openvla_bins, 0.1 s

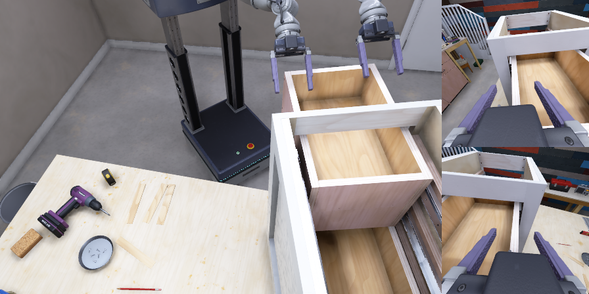R 202 -166 894, 7 99 -13, -100 8 6, 80. L 446 -208 886, 7 98 -17, -99 8 6, 80. Camera 1266, -9 -61 -79

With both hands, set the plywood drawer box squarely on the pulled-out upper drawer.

127 111 132 119 129 128 255 127 114 131 121 128 129 255
